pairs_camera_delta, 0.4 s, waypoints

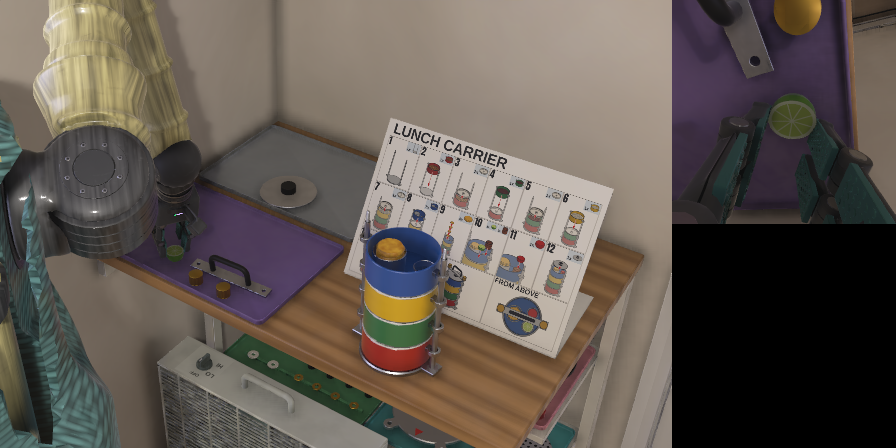R -307 28 1779, -17 57 80, -90 24 -36, 32. Base. Camera 1985, 2 -81 -59

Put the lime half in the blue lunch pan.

position x=+124 y=-45 z=-81 rotation rx=-0.2 ry=+2.8 rz=+2.3 grip=-2 | base forward=+0 left=+0 turn_left=+0.0
